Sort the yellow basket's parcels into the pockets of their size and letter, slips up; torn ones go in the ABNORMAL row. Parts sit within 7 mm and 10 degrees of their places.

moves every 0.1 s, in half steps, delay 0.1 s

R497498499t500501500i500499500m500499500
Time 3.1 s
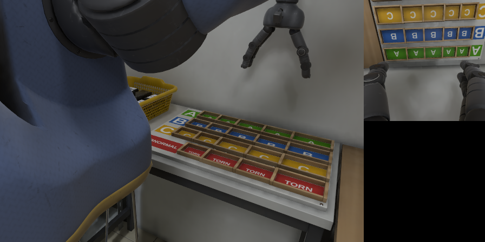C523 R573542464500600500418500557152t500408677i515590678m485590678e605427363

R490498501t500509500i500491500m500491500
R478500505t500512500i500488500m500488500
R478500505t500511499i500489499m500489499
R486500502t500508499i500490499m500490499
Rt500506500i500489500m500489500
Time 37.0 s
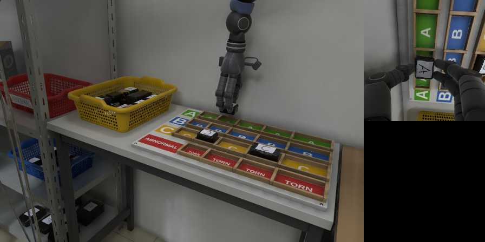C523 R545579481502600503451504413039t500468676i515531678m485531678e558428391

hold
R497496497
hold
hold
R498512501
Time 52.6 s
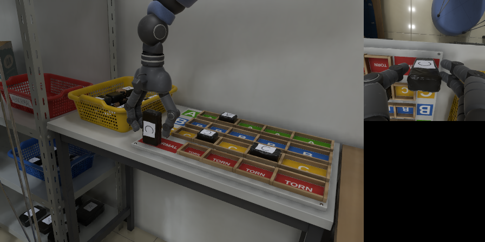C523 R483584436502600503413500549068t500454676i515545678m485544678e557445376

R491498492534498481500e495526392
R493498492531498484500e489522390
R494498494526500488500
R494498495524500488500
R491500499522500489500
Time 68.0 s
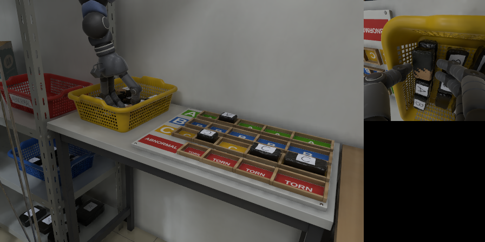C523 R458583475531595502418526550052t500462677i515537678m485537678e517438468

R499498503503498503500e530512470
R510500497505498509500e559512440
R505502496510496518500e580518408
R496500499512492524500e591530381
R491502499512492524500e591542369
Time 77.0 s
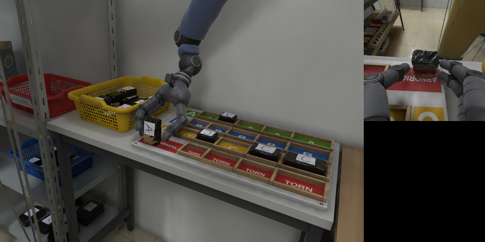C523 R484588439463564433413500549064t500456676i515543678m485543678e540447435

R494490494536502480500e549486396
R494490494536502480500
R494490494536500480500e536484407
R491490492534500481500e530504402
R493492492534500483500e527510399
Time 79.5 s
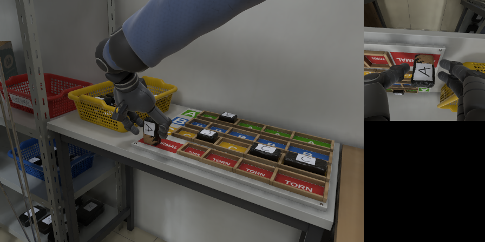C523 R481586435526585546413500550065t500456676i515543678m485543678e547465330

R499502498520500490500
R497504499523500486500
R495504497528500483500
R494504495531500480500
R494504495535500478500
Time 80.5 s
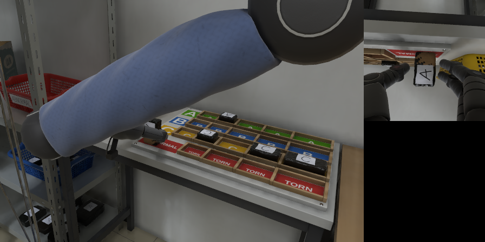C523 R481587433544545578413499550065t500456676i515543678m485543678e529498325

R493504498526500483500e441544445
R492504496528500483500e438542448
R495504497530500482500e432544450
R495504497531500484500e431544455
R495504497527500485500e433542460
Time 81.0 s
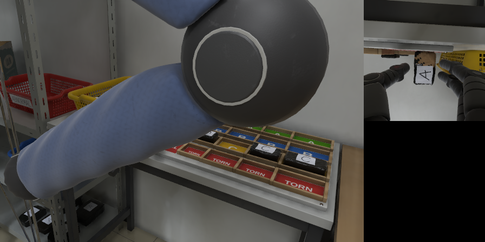C523 R481587433549518585413499550065t500456676i515543678m485543678e513510312

R495504497521500487500e447532471
R495502497514500491500e463522482
R497500499507500496500
hold
hold
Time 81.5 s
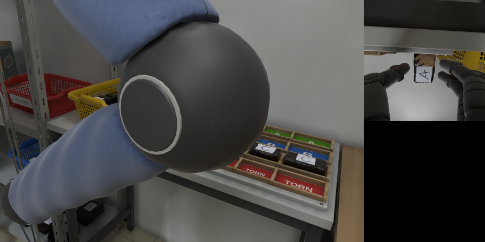C523 R480588432550502587413499550065t500456676i515543678m485543678e501517306

hold
Re493500492
R496498501501502497500t500504500i500496500m500496500e487502485
R496498501t500512500i500488500m500488500e482502483
Rt500512500i500488500m500488500e486500483
Rt500512500i500487500m500488500
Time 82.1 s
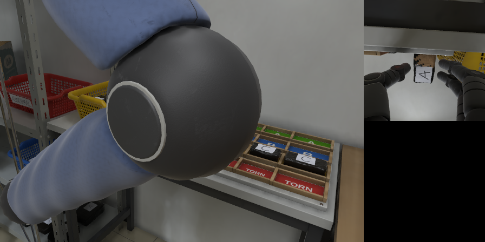C523 R480588432550501586414499550056t500460677i515539678m485539678e499518304

Rt500501500i500499500m500499500
Rt500503499i500498499m500499499
Rt500506498i500496498m500497498
R498496501t500508497i500494498m500495498
R498480501t500507498e498488480
R500462500496498501500t500508498i500493498m500494499e501472462
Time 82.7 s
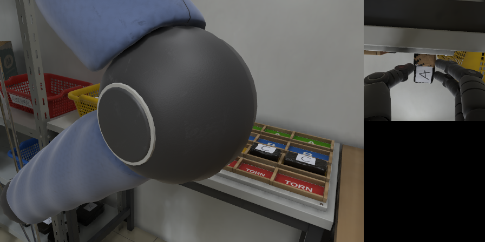C523 R480588432551501586414499551044t500466676i515533678m485533678e498518303

R503454497489492506500e524440449
R509454495480486510500e551410448
R515458493474480512500e573388460
R518462492473476513500
R524470490472474511500
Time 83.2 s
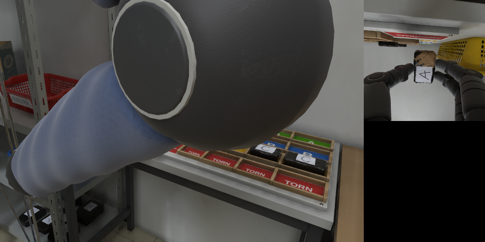C523 R482578432543515589410500543043t500466676i515532678m485533678e506502292

R530476488471474509500
R535482485471472509500
R539486484471470507500
R541488483470470505500
R541488483470470505500
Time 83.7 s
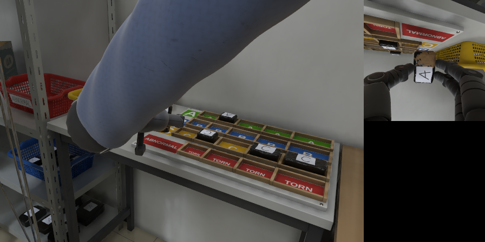C523 R490574429520540590402500522043t500466676i515532678m485533678e526468290

R543490482471470503500
R543490482471470503500
R543490484471472501500
R543488484470472499500
R541490485470472497500
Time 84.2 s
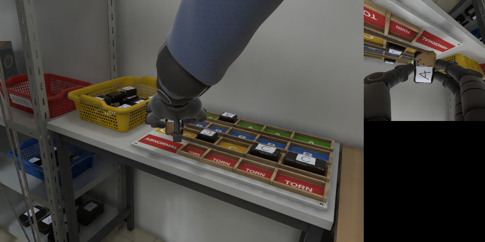C523 R500573425497561579400500496043t500466676i515532678m485533678e534439289

R543490484472470496500
R543490484471470494500
R543492484470472493500
R544492486472472492500
R548494485472470492500
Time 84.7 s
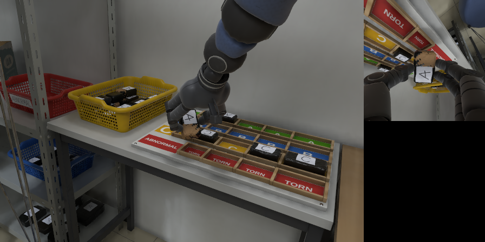C523 R510571420483579559404501471043t500466676i515532678m485533678e535428290

R549496482474470489500
R549496482475470487500
R549500482475472487500
R553500481476472484500
R555502481478470484500
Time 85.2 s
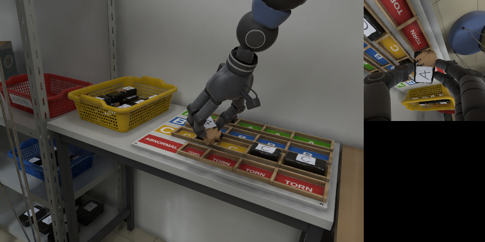C523 R523571415479591535415501447043t500466676i515532678m485533678e537432293

R555504481478470484500
R555504481478470482500
R555504481479470481500
R552506479481470481500
R554506479483470478500
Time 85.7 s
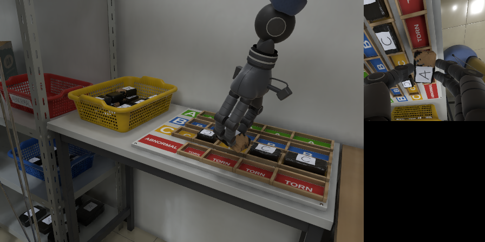C523 R538573408486598513432501426043t500466676i515532678m485533678e540442299

R548512481485472480500
R543518484488476481500
R526526490491486486500
R511530496496494493500
R502520499
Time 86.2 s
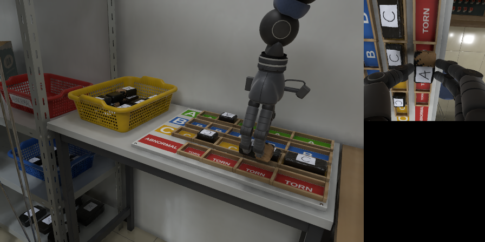C523 R550577403500600501450501413043t500466676i515532678m485533678e541448304

R498506501499498498500
hold
hold
R497510499500502500500
R497524497
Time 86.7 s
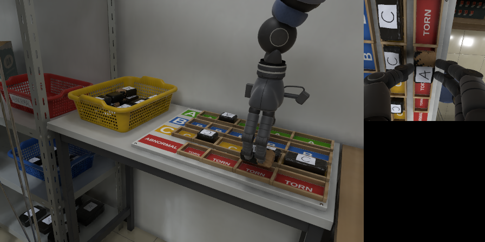C523 R551580403501600500451500413043t500466676i515532678m485533678e541450305

R497530497e502508506
R499526498
R498522501
R496518499t500506499i500495499m500495499
R498510501t500502500i500498500m500498500
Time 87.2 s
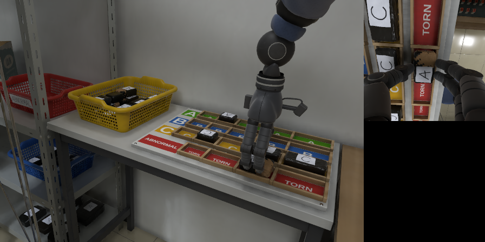C523 R551588403501600500451500413043t500466676i515532678m485533678e541453306

R498504501t500499500i500501500m500501500
Rt500498500i500502500m500502500
Rt500497500i500503500m500503500
hold
Ri500502500
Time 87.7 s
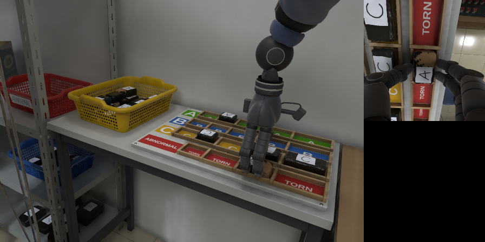C523 R551590403501600500451500413048t500464676i515535678m485535678e541454307

R497492499t500499500m500501500
R497478499
R494460502499502498500t500501500i500499500m500499500
R482446516501508497500t500504500i500497500m500497500
R467442534502518499500t500500501i500499500m500500501
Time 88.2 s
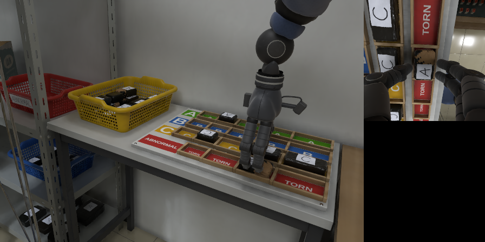C523 R550585403502600500450501414050t500463676i515536678m485536678e541452306

R447456552502528499500t500499500m500499500
R434472565502534499500t500499500m500501500
R427482573503538497500
R427484575503540497500
R428486571503538497500
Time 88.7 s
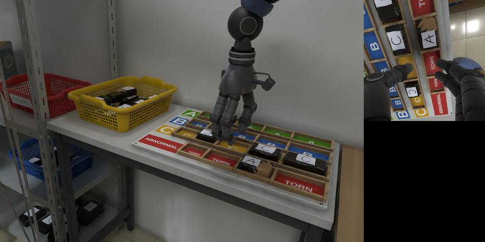C523 R536576419504600502428504431049t500463677i515535678m485535678e543458313

R430484570501536497500
R436484562501532497500
R447488552501528497500e507534561
R453490544501526497500e513508563
R453490544501524497500m500499500e522488571
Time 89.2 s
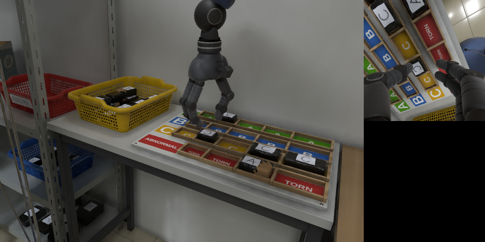C523 R520573435507600503411507455049t500463677i515535678m485536678e545472330

R454488546501524497500e526478576
R454488546499524498500e525476580
R452488547499524498500e523474585
R449488550501526497500e521468594
R447486550501528497500e517468601
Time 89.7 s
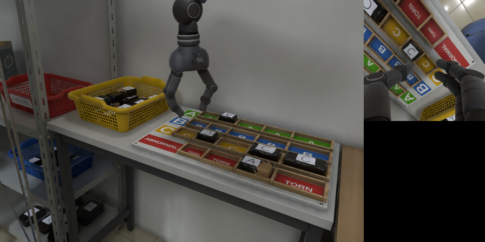C523 R509571447510600502403510476049t500463677i515535678m485535678e551467351

R442486556499530498500e514466617
R438486562499534498500e509458634
R433486567501536496500e500454647
R430488570500536494500e489454659
R429492573498538492500e478458664
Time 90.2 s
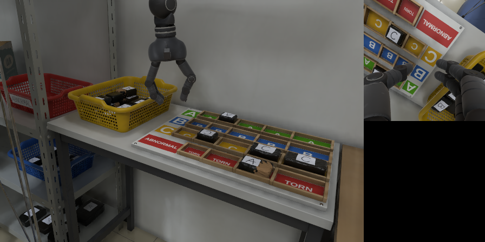C523 R494568463513599500401513505049t500463677i515535678m485535678e554458385

R429496573498538492500e464460664
R428498571498538492500e450460662
R431500568497536490500e443464652
R432500565497536490500e438464641
R437500560496532493500e434452630
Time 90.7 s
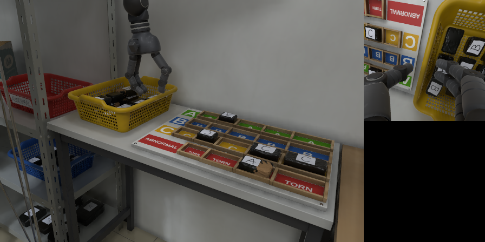C523 R476568481520598492410521537049t500463677i515535678m485535678e543447429

R450498549496526495500e439444607
R463498537499520496500e450446581
R479498521499512498500e473466542
Re492488513
hold
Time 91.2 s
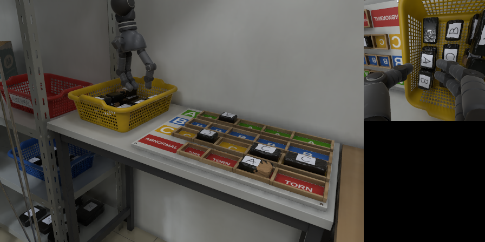C523 R467568491522597486419526553049t500463677i515535678m485535678e529434455

hold
hold
R496512499e491490511
R497526499e485482519
R499540498499498498500e486500517
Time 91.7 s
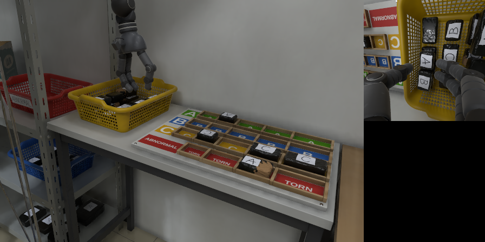C523 R467571491521597486419526553049t500463677i515535678m485535678e528433456

R501550497
R502550493
R501538497502498499500
R497528499
R496520501
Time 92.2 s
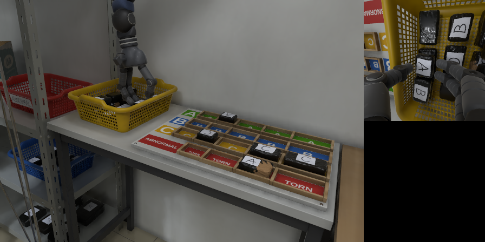C523 R468582491522597486418526551049t500463677i515535678m485535678e526438459

R492510502
R489502504
R494496500503500503500
R501496496505500509500
R503496495509500514500
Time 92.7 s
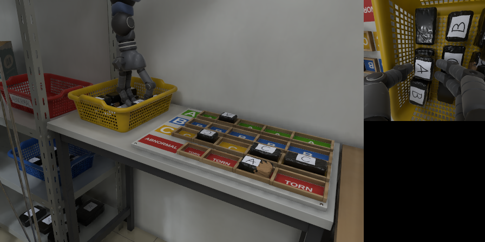C523 R467584491521597487418524552049t500463677i515535678m485535678e525441459

R498498501512500519500e554516424
R494496502515500522500
R494496502513500521500
R494496502509500516500
R492498502507500508500t500504500i500496500m500495500
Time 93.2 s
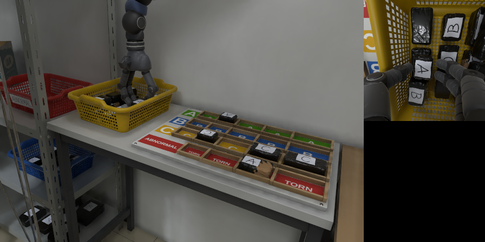C523 R466584492505600497415505553049t500463677i515535678m485535678e537443442

R494496502504500505500t500512500i500488500m500488500
R496496501504500505500t500503499i500497499m500497499
Rt500505498i500497499m500497498
R497498499t500507497i500496498m500495498
hold
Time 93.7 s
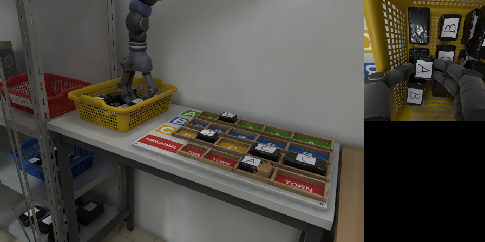C523 R466584492500600501415500553041t500467676i515531678m485531678e541443436

Rt500507499i500495499m500494499
R497494499
R497478499
R498458501t500507498
R498432501500494500500
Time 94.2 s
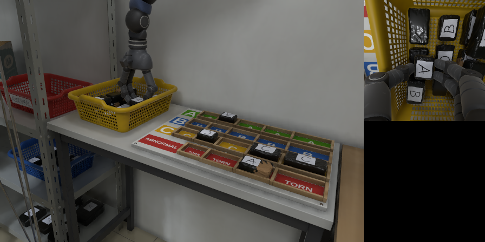C523 R466581492500600501415500553040t500468677i515531678m485530678e541443435

R501416497500486500500e515442487
R514422498500474500500e515438483
R527444498497466499500
R541468498497460499500
R547486496497460499500
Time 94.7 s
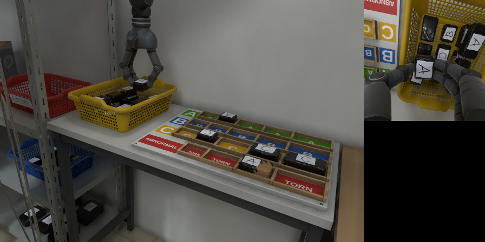C523 R470565492500600501406500535040t500468676i515531678m485531678e544429432

R553496496499460498500
R555498493499462498500e516482465
R555500493500462500500e518480463
R553498496500460500500
R555498495501460497500
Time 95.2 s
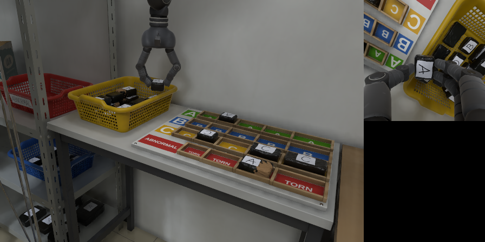C523 R484564490501600500400501500040t500468676i515531678m485531678e548424424

R553500496501460497500
R555500495501462497500
R555500495499462498500
R555500495499460498500
R553504496501460497500e513506462
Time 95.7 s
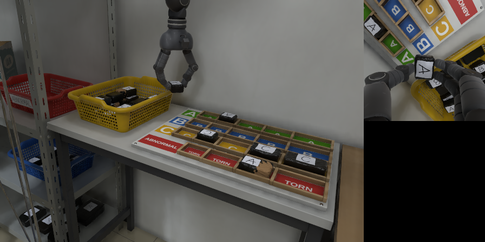C523 R499565489502600501406502465040t500468676i515531678m485531678e551420415

R555508495501460497500e517520455
R556514493502460499500e514518458
R555518495502462499500
R553516496501462497500
R553518496501460497500
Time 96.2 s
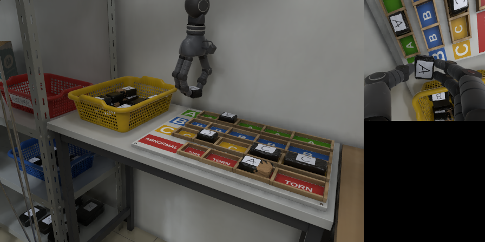C523 R515569488502600503425503434040t500468676i515531678m485531678e554422406

R553522496501460497500
R552526500501464497500
R548530506500470500500
R533530511500482500500e502548487
R517526515e500548494
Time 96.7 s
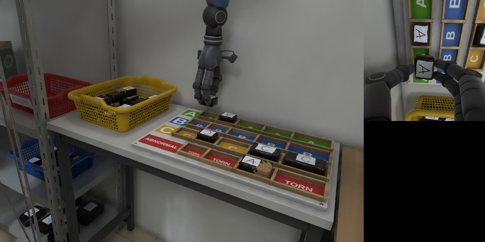C523 R528576488501600503449503414040t500468676i515531678m485531678e555424403

R505518509501498497500
hold
hold
hold
R497510499500500500500
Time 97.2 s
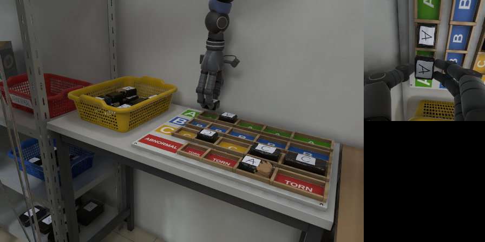C523 R530580490502600504451504413040t500468676i515531678m485531678e555429403

R497524499
R497530499
R497528499
R497522499
R497518499t500505499i500496499m500495499
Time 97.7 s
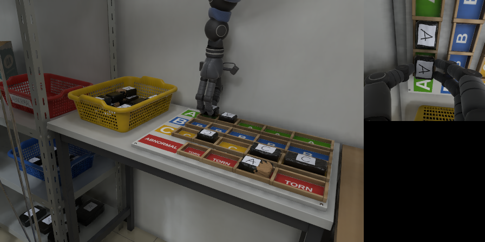C523 R530586490502600503451504413040t500468676i515531678m485531678e554433404

R497510499t500502500i500499500m500498500
R497504499t500499500i500501500m500501500
Rt500498500i500502500m500502500
Rt500497500i500503500m500503500
hold
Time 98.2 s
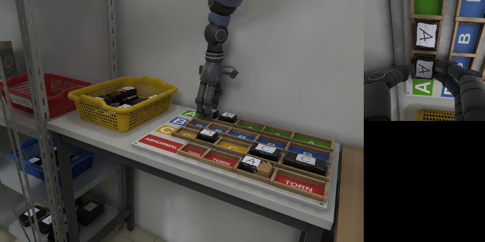C523 R530589490502600504451504413044t500466677i515532678m485532678e554435405

Rm500502500
R496494501t500499500i500501500
R496478499
R493460498500498500500
R479444492500492500500e505466490
R456438487499484503500
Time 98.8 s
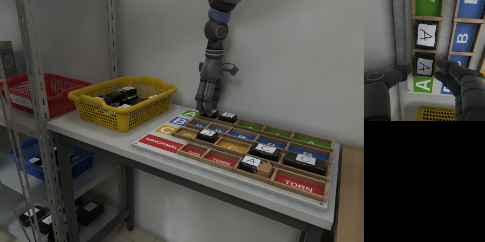C523 R530585490502600504451504413048t500464677i515534678m485535678e555433404

R436440497499474503500
R423448509498466501500
R417456518498462501500
R418464519499462503500e491478538
R420472519501462504500e489484537
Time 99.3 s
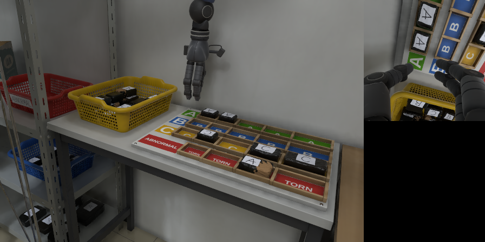C523 R514571490500600504474504404048t500464677i515534678m485535678e554424407

R422478518503462503500e490492535
R419486517506462505500e493500530
R421494516506462506500e491506526
R422498518507462508500e491506526
R422500518507462508500
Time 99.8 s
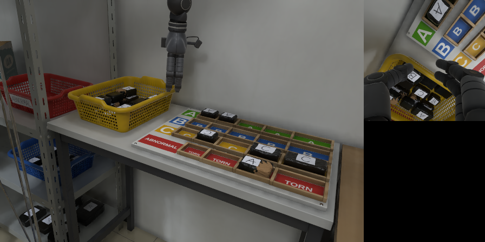C523 R494567495496600506508507401048t500464677i515534678m485535678e551422416

R422500518507464508500
R419500517507462508500
R422498518507462508500
R424498518505464509500e487508538
R422500520505464509500e481510540
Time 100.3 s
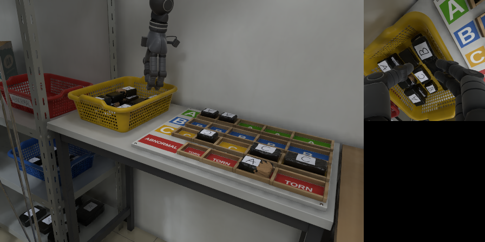C523 R474568500486599509540514409048t500464677i515534678m485535678e548424425

R422500520503464510500e480508542
R422500520504464511500e480512544
R422498520504462511500
R430498518503466510500
R436498516500470508500
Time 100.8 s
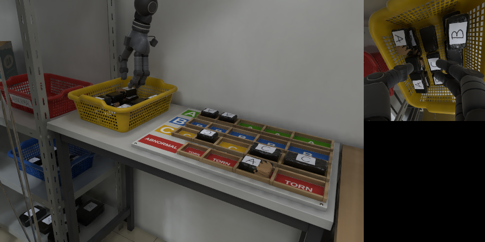C523 R454568505475597505566521428048t500464677i515534678m485535678e541426438

R451500511500478506500
R466500506499486504500
R482498503501492502500
hold
R497498499
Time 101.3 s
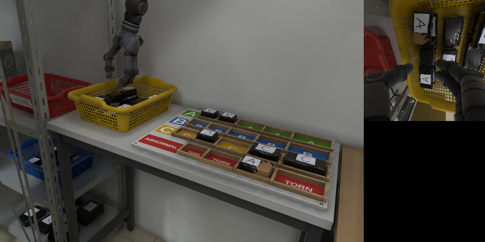C523 R443568508470596500577524441048t500464677i515534678m485535678e536427446

hold
hold
hold
R496512501
R494526502
